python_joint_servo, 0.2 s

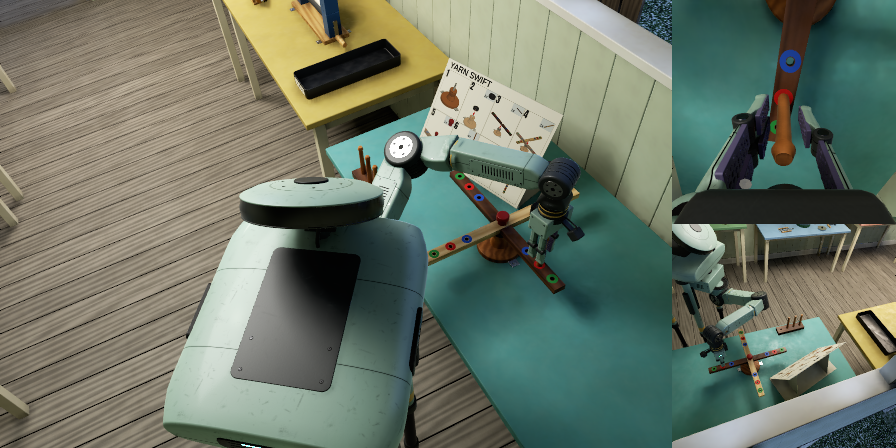R joints 11 113 79 98 66 97 21, 435 -439 164, 0 0 -100, 73 -69 0, 32. Torso joints 590. Base. Camera -476 -281 1317, 61 24 -75, 22 -97 -14
arm.servo_j([0.196, 1.965, 1.382, 1.709, 1.154, 1.691, 0.361])
arm.gripper.move(0.032)
torso.move(0.590)
base.move(0.000, 0.000, 0.000)

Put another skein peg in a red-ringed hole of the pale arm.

arm.servo_j([0.204, 1.998, 1.351, 1.665, 1.122, 1.731, 0.376])
arm.gripper.move(0.036)
